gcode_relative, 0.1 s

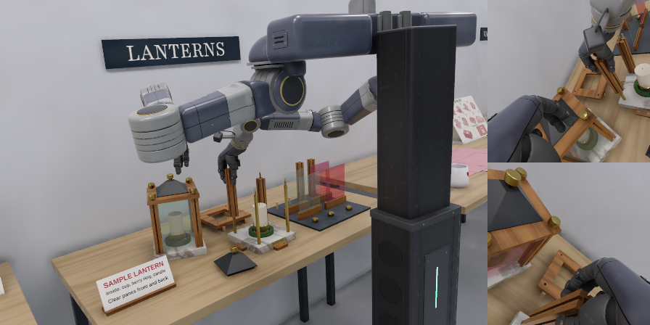R 503 141 222, -3 -2 -100, 99 16 -4, 19, tips 14 33 126, 22 67 125, 3 67 124, -10 40 66, -21 39 59. L 412 341 326, 0 -1 -100, -85 52 0, 62, tips 15 -8 125, 24 -85 125, 6 -85 126, -10 -40 66, -21 -39 60. Base. Camera -669 716 591, 86 -46 -23, -49 -87 -8

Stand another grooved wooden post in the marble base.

T1 G91 G1 X-0.2 Y-0.4 Z-11.3 A0.0 B0.0 C0.0 S4.0
T2 G91 G1 X0.0 Y0.0 Z0.0 A0.0 B0.0 C0.0 S62.2
